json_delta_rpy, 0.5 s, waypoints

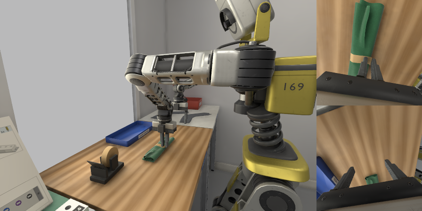R 402 -255 82, -1 12 -99, -100 -2 1, 88. L 384 -18 31, 0 0 -100, -100 -2 0, 12. Base. Camera 65 653 386, 45 -87 -20, -89 -46 -3

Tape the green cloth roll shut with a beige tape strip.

{"right": {"position": {"x": 0.0, "y": -0.1, "z": 0.0}}, "left": {"position": {"x": -13.9, "y": -0.2, "z": 0.8}, "grip": 0.24}, "base": {"forward": 0.1, "left": 0.0, "turn_left": 0.0}}
